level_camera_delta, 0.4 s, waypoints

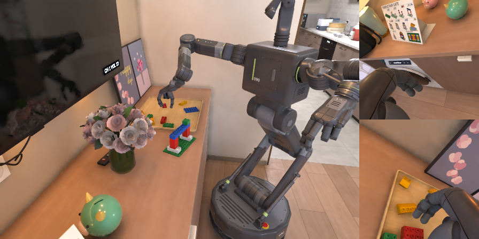R -78 535 1175, 0 100 0, -90 0 44, 45, tips 15 17 125, 24 77 125, 7 77 125, -10 41 66, -22 39 59. L 392 364 547, 0 100 0, 84 0 54, 77, tips 15 0 124, 24 -93 126, 6 -93 125, -10 -40 66, -21 -39 60. Base. Camera 692, 0 47 88, 100 0 0

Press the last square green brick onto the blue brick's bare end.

R401553607500487501499t500500500i500500500m500500500r500501500l500500499 L500500500500500500501t500500500i500499500m500500500r500500499l500500500 B500500500
